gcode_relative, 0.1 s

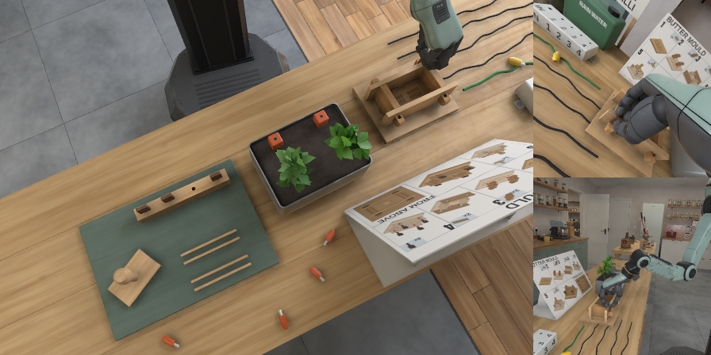R 482 474 95, -1 1 -100, 96 28 0, 9, tips 21 44 146, 29 73 148, 5 71 146, -13 48 80. Camera 916 -11 904, -28 4 -96, 26 96 -4

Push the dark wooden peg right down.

G91 G1 X0.0 Y0.1 Z3.4 A0.0 B0.0 C0.0 S16.1
M100 (thumb) -0.6 -3.2 0.5
M100 (index) 0.5 1.3 0.5
M100 (middle) 1.5 2.7 1.5
